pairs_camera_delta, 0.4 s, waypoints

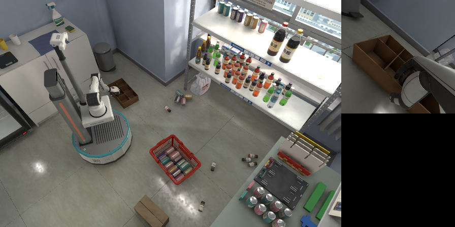R -746 -250 2947, 0 59 80, 68 -59 44, 48, tips 21 30 176, 33 99 178, 9 100 178, -14 57 87, -31 57 80. Base. Camera 2333, 1 -59 -81

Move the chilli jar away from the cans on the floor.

position x=+1 y=-69 z=-92 rotation rx=+0.0 ry=+0.0 rz=-0.1 grip=+12 thumb thumb_x=+0 thumb_y=-4 thumb_z=+0 index index_x=+0 index_y=+8 index_z=+0 middle middle_x=-1 middle_y=+8 middle_z=+0 ring ring_x=+0 ring_y=-1 ring_z=+5 little little_x=+1 little_y=-1 little_z=+4 | base forward=+0 left=+0 turn_left=+0.0
